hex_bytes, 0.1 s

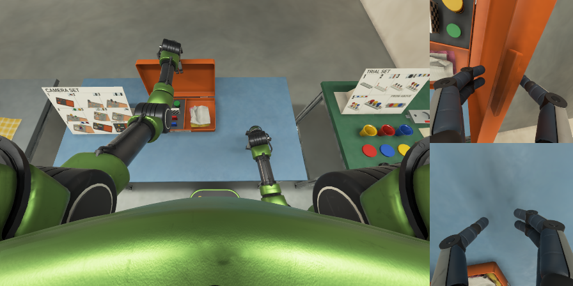R 205 881 347, 0 100 5, -23 5 -97, 44, tips 0 -31 146, 12 29 146, -12 30 147. L -207 702 748, -4 96 27, -19 -27 94, 56, tips 0 37 146, 12 -36 147, -12 -36 147. Base. Head 0 69. Camera 953, 0 93 36, 100 0 0

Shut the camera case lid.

800800800800800800A678008008008008008008008008008008008008008008009768007E17F38008117FA8008117FA800800800800800
